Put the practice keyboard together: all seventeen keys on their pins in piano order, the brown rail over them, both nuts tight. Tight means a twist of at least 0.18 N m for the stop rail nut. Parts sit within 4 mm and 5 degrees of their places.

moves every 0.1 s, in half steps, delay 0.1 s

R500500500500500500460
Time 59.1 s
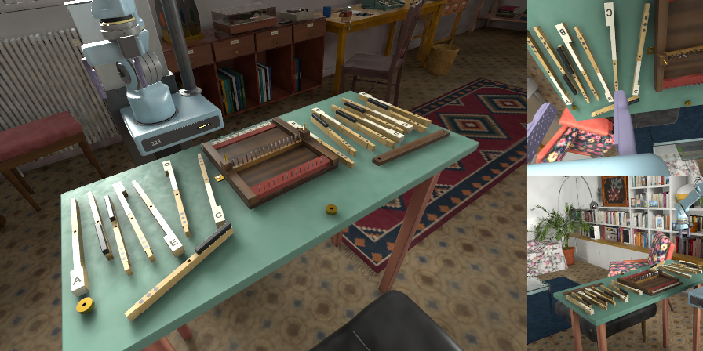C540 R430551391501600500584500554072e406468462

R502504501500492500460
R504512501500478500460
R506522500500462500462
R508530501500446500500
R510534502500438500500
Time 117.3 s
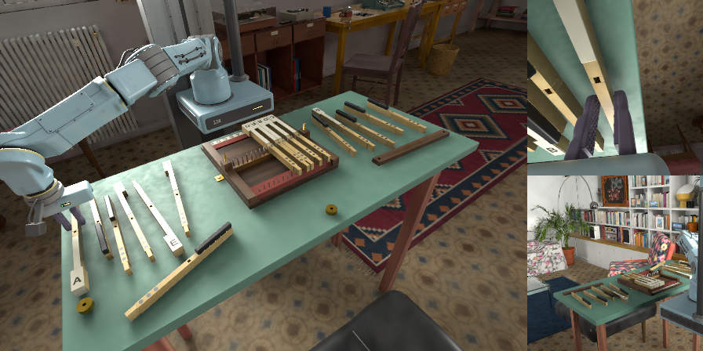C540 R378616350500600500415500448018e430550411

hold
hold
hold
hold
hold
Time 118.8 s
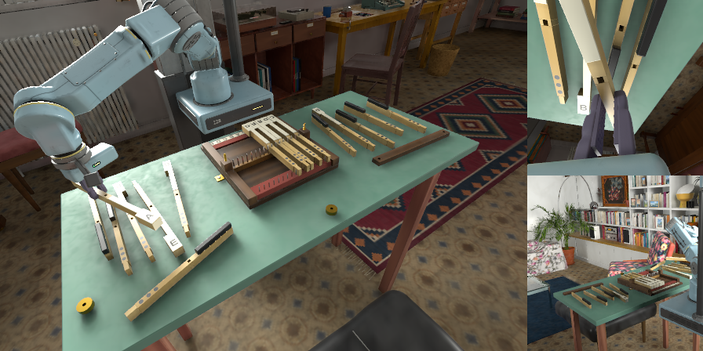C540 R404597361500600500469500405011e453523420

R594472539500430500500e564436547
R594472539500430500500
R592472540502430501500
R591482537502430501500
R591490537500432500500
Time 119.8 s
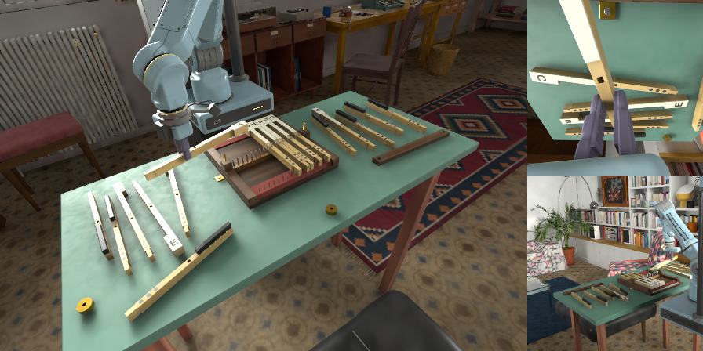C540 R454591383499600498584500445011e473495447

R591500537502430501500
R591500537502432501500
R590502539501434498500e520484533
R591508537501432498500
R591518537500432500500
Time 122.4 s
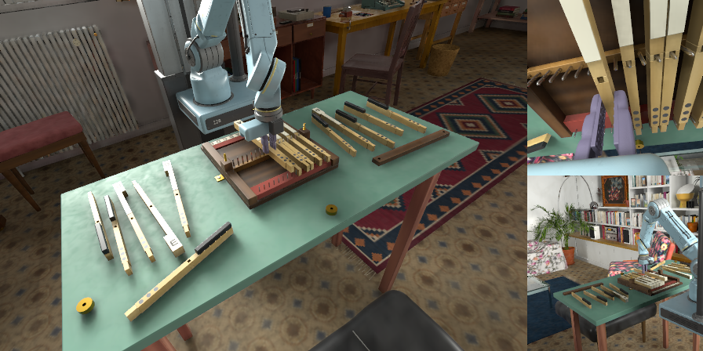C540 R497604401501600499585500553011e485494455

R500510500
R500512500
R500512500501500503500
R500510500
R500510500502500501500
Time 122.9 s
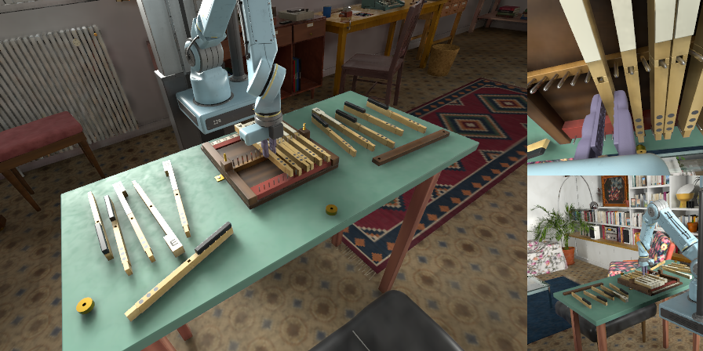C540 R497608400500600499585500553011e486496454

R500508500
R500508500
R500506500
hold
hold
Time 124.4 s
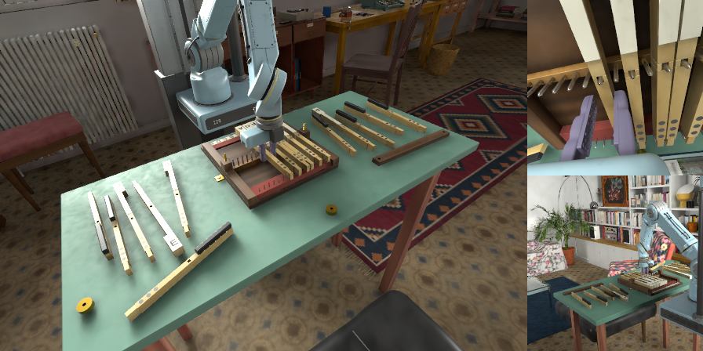C540 R497609400500600500585500553018e486497453

R499488502
R501468503
R484458490500500500508
R453466466500498500500
R425482449
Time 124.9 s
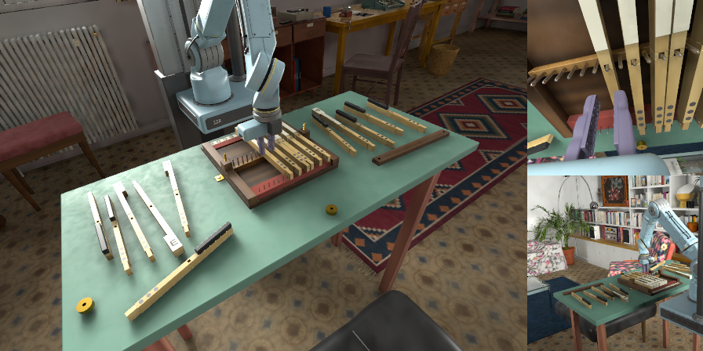C540 R493602397500600500585500553025e482494454

R414494443500496500500
R413500441
R410500437500496500500
R407502439500496500500
R409506441500496500500
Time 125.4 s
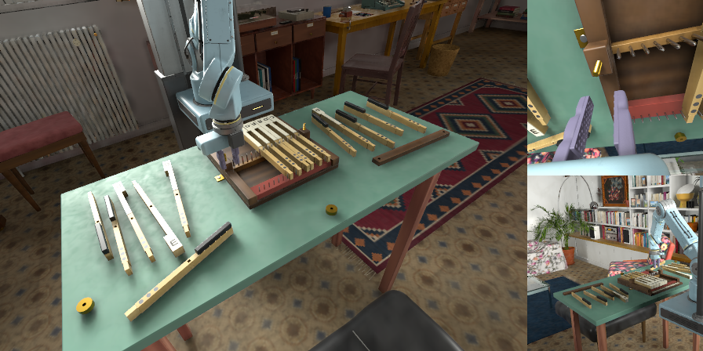C540 R469601381500600500583500556026e468497442

R409510439500496500500
R411512440500496500500
R411514440498496499500e452538457
R411516440498496499500e454540458
R411516440500496500500
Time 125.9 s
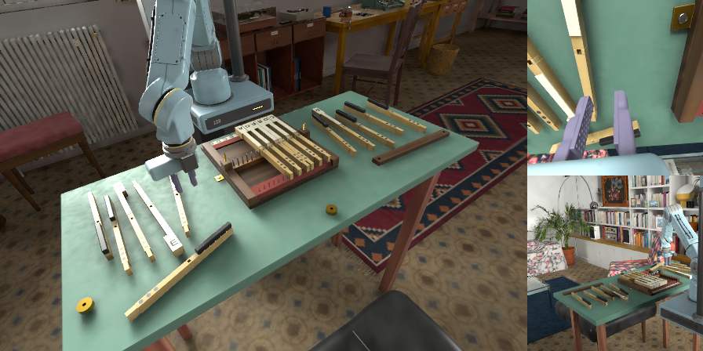C540 R442605363500600500580500560026e454507430

R412516442500496500500
R426514452
R442510462
R463508474500498500500
R480506486
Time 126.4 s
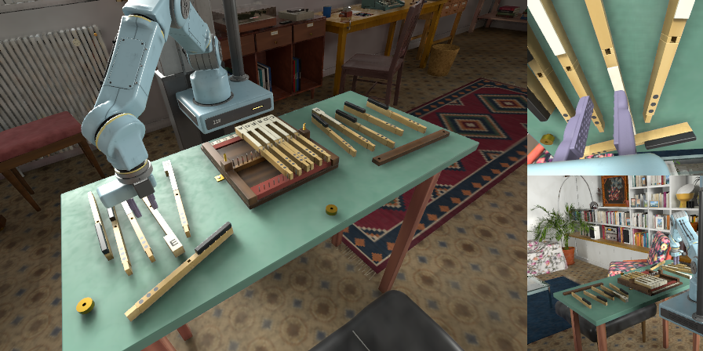C540 R426608352500600501579500562026e443518422

R491502495
hold
hold
hold
R490504492498502499492
R480508484
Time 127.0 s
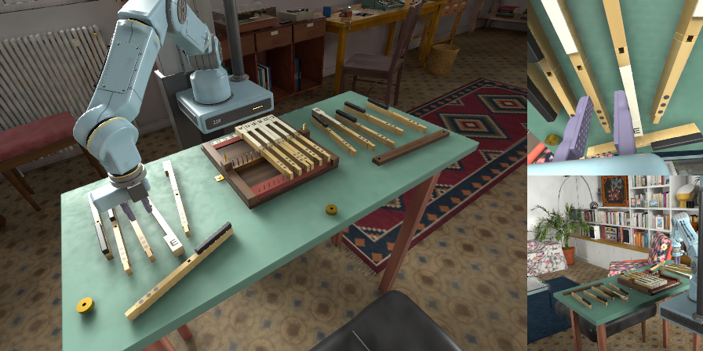C540 R425608352500600500579500562026e441519421

R475516482500502500500
R478524485500502500500
R486528491
R494528498
R500520500
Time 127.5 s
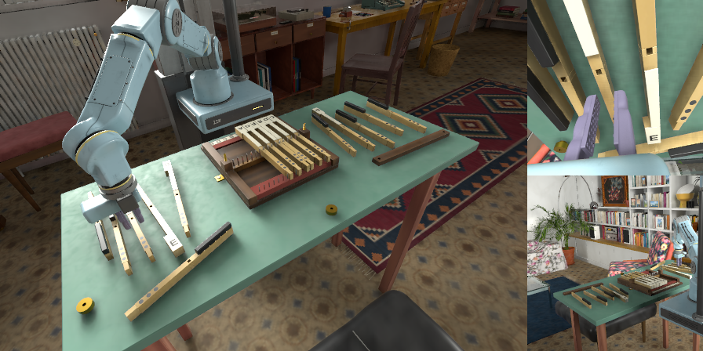C540 R420613348500600500580500560018e438525418

R500512500
R500504500
R502502501
hold
hold
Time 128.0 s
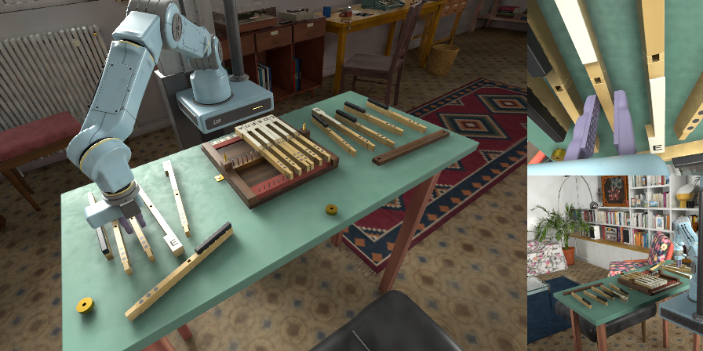C540 R420616348500600500580500560018e438526417

R500500500500500500482
hold
hold
hold
hold
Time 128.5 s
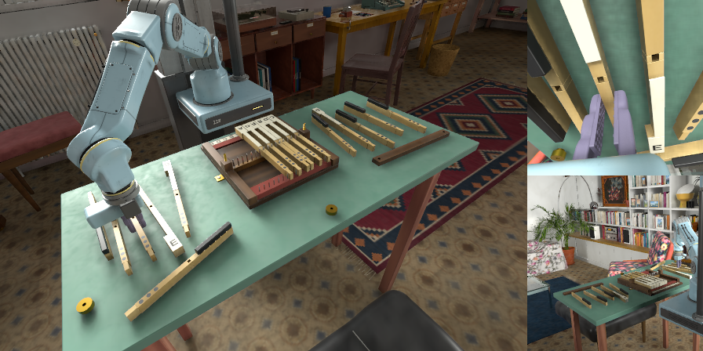C540 R420616348500600500580500560011e438526417

hold
R500496500
R500478500
R504458501
R519442513500502500500
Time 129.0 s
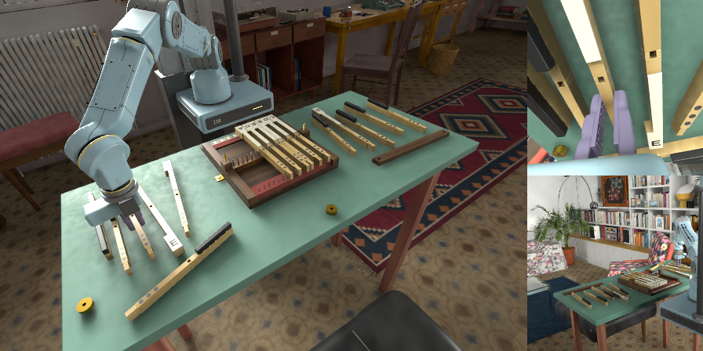C540 R421610349500600500580500560011e438523419

R539442527
R561452542500502500500
R577468552
R584474556500502500500
R585474559500504500500
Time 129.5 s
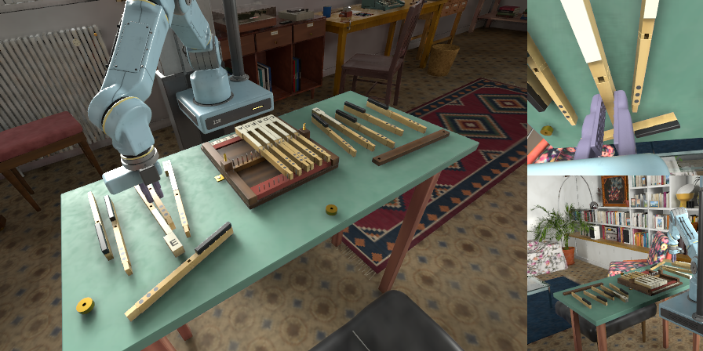C540 R437600360500600499581500559011e449507429

R585474559
R586476557500502500500e557458548
R584476556500502500500
R585476559500502500500
R585476559500502500500
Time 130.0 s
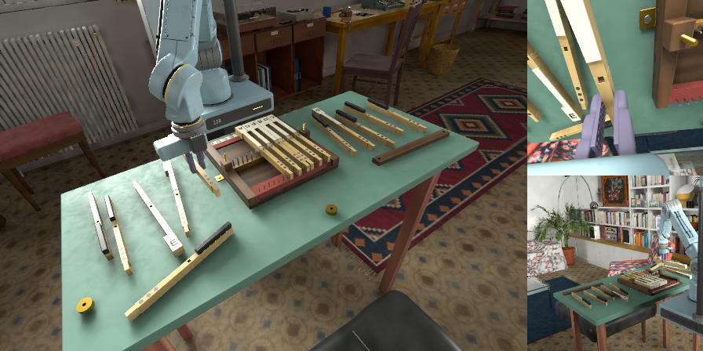C540 R460594376501600498583500556011e463495442

R586480557500502500500
R586492557500504500500
R584506556
R580522555500502500500
R573530550500502500500
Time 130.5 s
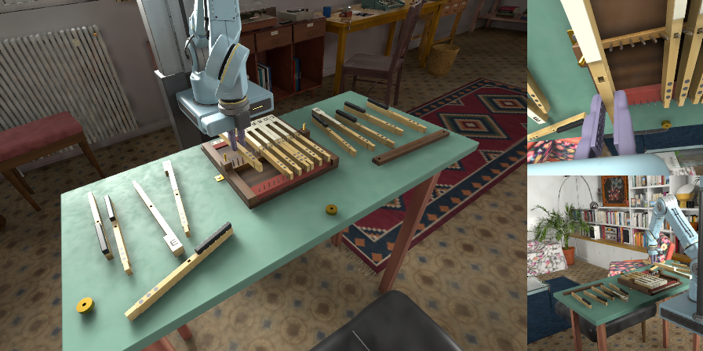C540 R483593391501600498584501554011e474490454

R553534536
R534532523
R517522513
R507512505
R502504501
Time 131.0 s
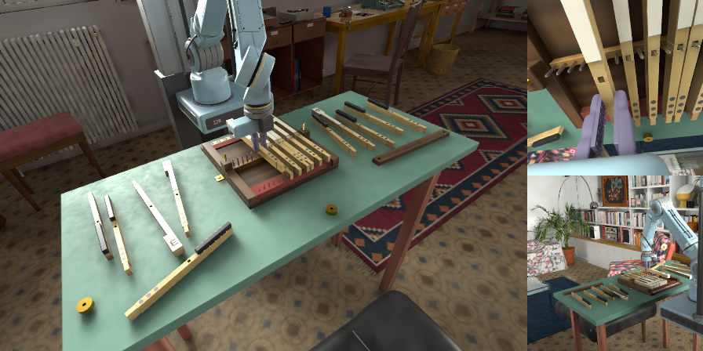C540 R492600397501600498585501553011e480492454

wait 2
R500500500
hold
R500502500500502500500
R499506497
R499508497
R500510500
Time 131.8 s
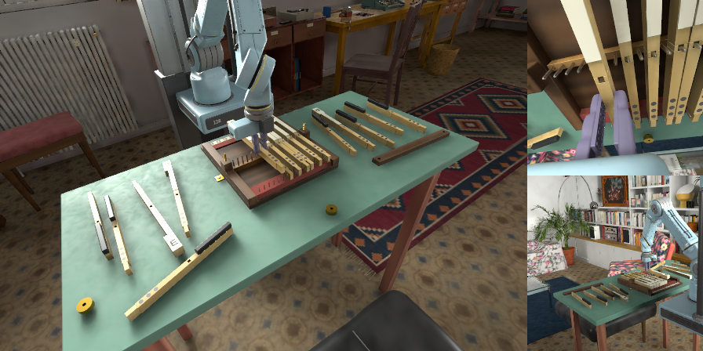C540 R492601397501600498585501553011e480493454

R499510502
R500510500
R500510500
R500510500500502500500
R498510499
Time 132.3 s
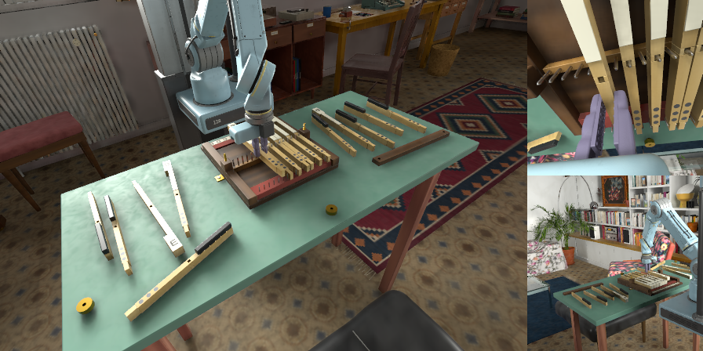C540 R492604397501600498585501553011e481494452

R498510499502502501500
R500510500
R500510500502500501500
R500510500
R500510500
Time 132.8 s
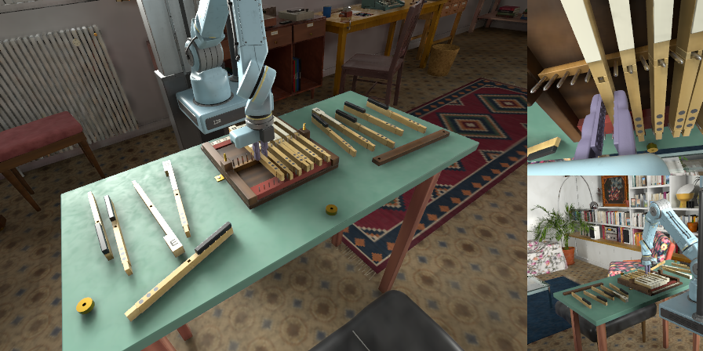C540 R492607397500600499586500552011e481496450

R500510500
R500510500
hold
hold
R500500500
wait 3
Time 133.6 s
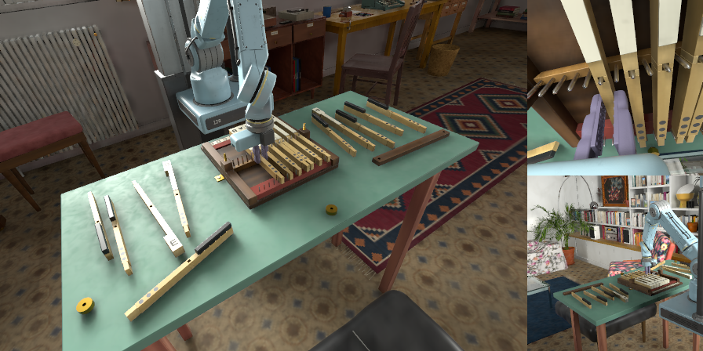C540 R491609397500600499585500552011e482497450

hold
hold
R500500500500500500510
R500500500500500500507
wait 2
R500492500
R502472501
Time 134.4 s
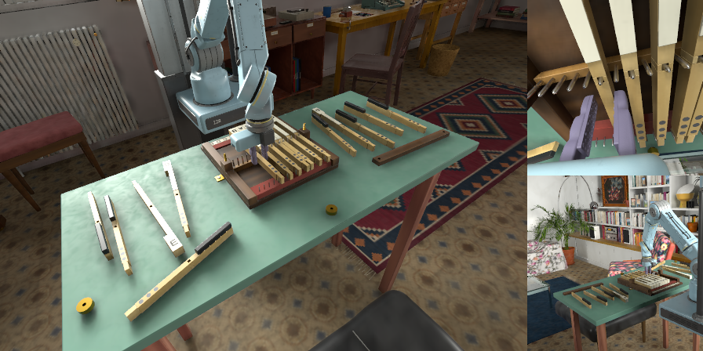C540 R492608397500600500585500552018e481497450

R489460494
R463464478500502500500
R438478460502506501500
R422490450502506501500
R419498449500506500500
